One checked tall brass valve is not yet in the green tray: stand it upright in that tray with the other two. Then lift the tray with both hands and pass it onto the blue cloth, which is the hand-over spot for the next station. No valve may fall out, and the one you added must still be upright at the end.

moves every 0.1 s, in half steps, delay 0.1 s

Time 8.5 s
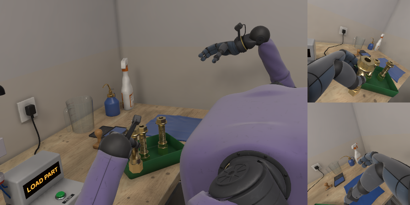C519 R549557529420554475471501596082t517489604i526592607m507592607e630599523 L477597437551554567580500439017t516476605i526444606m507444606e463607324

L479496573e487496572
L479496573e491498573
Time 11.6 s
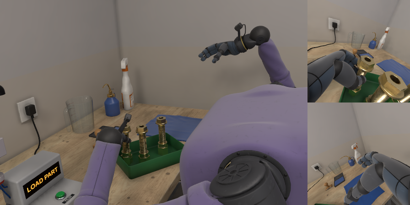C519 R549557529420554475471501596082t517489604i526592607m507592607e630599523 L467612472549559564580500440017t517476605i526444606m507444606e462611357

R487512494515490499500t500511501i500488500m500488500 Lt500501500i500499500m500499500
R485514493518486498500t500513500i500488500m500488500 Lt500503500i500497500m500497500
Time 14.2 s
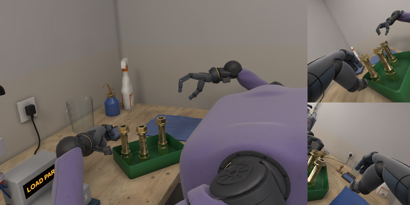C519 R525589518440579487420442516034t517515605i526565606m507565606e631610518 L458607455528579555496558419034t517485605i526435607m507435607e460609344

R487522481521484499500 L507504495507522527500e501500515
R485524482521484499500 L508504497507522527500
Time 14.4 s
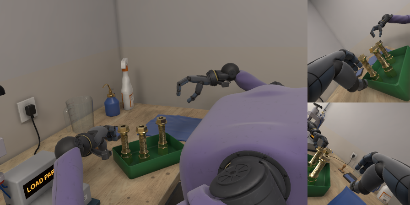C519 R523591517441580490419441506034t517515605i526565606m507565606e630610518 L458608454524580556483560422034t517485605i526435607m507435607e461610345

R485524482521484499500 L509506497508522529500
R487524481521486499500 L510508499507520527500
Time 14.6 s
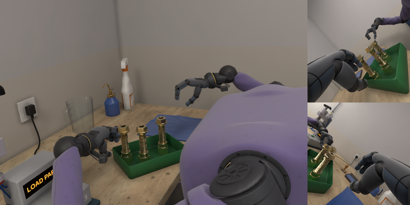C519 R522594515442581492419441496034t517515605i526565606m507565606e630609519 L459608454520580556470560426034t517485605i526435607m507435607e461610347

R486524479521486499500 L510508499507520527500
R485526480521484499500 L510508499507522527500
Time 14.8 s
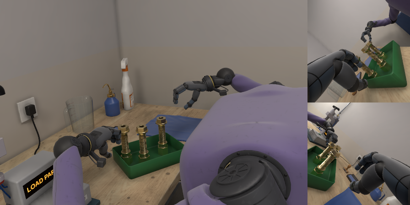C519 R520598513442582496419442487034t517515605i526565606m507565606e630608520 L460610454516580557458558430034t517485605i526435607m507435607e461610348

R485528480521484499500 L510510499507522527500
R485528480521484499500 L510510499508522529500
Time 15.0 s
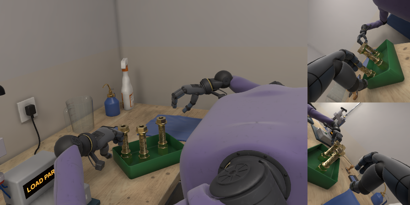C519 R518601511443582499420444477034t517515605i526565606m507565606e629607521 L461611454513580558446555436034t517485605i526435607m507435607e461611350

R484528478521484499500 L512508498508522529500
R482530479521484499500 L512508498507520527500
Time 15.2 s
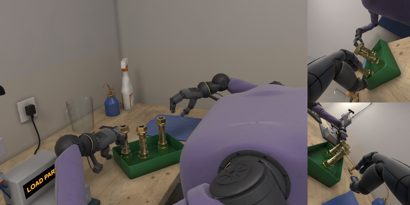C519 R516604509443582502422446468034t517515605i526565606m507565606e628605522 L462612455509579560435551443034t517485605i526435607m507435607e462611351

R480532477521484499500 L510510499507520527500
R480532477519484500500 L510510499507522527500
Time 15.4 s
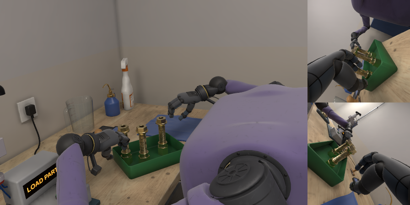C519 R514608507443582505424450459034t517515605i526565606m507565606e626602524 L463613455506578562426545450034t517485605i526435607m507435607e462611352

R483530481517486500500 L510508499507522527500
R484526484515488499500 L509508497507520527500
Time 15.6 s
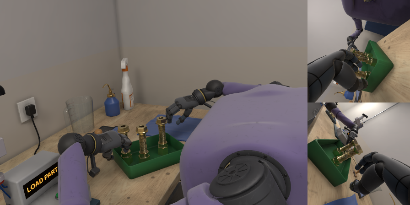C519 R512612505443582507427453451034t517515605i526565606m507565606e624599527 L464615455503577564418538458034t517485605i526435607m507435607e462612353

R489518487510492499500 L509508497506518523500
R492510490508496499500 L508504497506514517500e498492505
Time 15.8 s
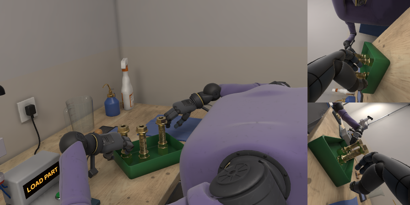C519 R510615504443582509429456445034t517515605i526565606m507565606e622595529 L464616455500575566411530466034t517485605i526435607m507435607e462611354

R497504492 L504500499503508509500
hold
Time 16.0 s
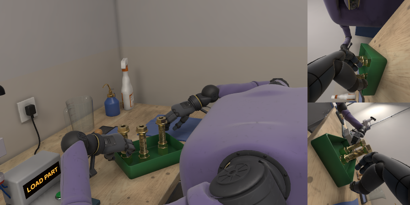C519 R509617503443582511430458442034t517515605i526565606m507565606e620592530 L465617455499573568407525472034t517485605i526435607m507435607e462611355

L503498497
hold
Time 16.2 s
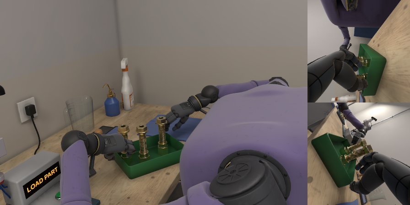C519 R509617502443581511430459442034t517515605i526565606m507565606e620592530 L465617455499573568407524473034t517485605i526435607m507435607e462610355

L501498497
hold
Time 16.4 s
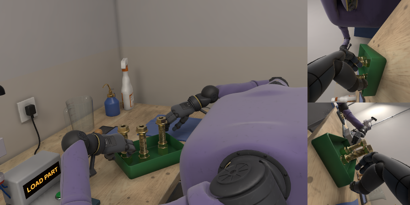C519 R509617502443581511430459442034t517515605i526565606m507565606e620592530 L465617455499573568407524473034t517485605i526435607m507435607e462610355

R503496497
R503494497
hold
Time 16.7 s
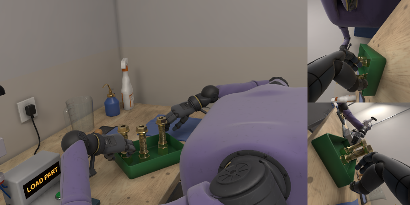C519 R509617502443581511430459442034t517515605i526565606m507565606e620592530 L465617455499573568407524473034t517485605i526435607m507435607e462610355

hold
hold
R504508494t500505500i500495500m500495500 L502504499498494507500t500495500i500505500m500505500
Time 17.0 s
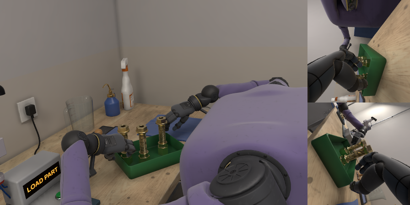C519 R509617502443582511430459442034t517515605i526565606m507565606e620592530 L465617455499573568407524473034t517485605i526435607m507435607e462610355

R506522492 L504514501496490512500
R504532492t500505500i500495500m500495500 L505528502496490512500i500505500m500505500
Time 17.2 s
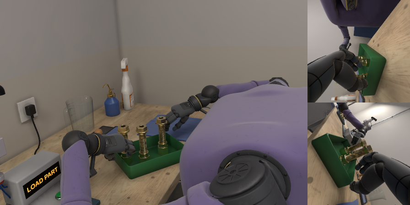C519 R509618502443581511430459442032t517516606i526564606m507564606e621592530 L465617455496574568407522471032t517484605i526436607m507436607e462610354

R499536492t500504500i500495500m500495500 L505540502497492510500t500496500i500505500m500505500
R497532492t500504500i500495500m500495500 L504538501i500505500m500505500
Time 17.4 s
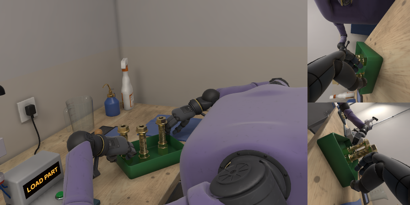C519 R509622501443581511430458442025t517519606i526560606m507560606e621593530 L466621456490574566407517467026t517481605i526440607m507440607e462611353

R498520494t500504500i500495500m500495500 L504528499t500496500i500505500m500505500
R501508496t500504500i500495500m500495500 L504514499t500496500i500505500m500505500
